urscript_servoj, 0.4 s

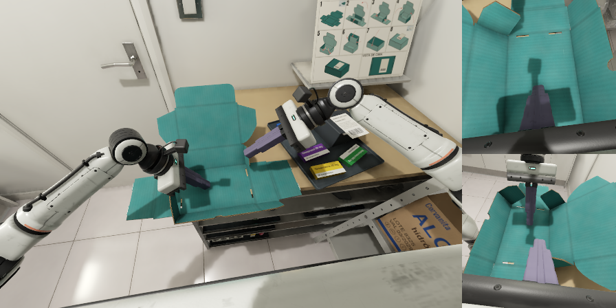R joints 43 51 -44 105 101 -71 129, 444 -106 959, 2 74 -67, 100 -3 0, 0. L joints 38 33 -51 110 66 -78 152, 414 34 859, 5 -51 -86, -100 -9 0, 0. Torso joints 390. Base. Head -8 52. Camera 143 -10 1352, 61 -9 -79, -14 -99 0
servoj([0.7570, 0.8865, -0.7649, 1.8369, 1.7568, -1.2338, 2.2585]) # right
rq_move(255) # right
servoj([0.6702, 0.5798, -0.8960, 1.9122, 1.1468, -1.3700, 2.6516]) # left
rq_move(255) # left
set_torso([0.390])
set_base([0.000, 0.000, 0.0000])
set_head([-0.1395, 0.9089])

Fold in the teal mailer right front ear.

servoj([0.4725, 1.2026, -0.6399, 2.1181, 1.9063, -1.0583, 2.1701]) # right
servoj([0.6617, 0.5734, -0.9081, 1.8900, 1.1334, -1.3622, 2.6423]) # left
rq_move(254) # left
set_base([0.000, 0.000, -0.0002])
set_head([-0.1422, 0.9077])
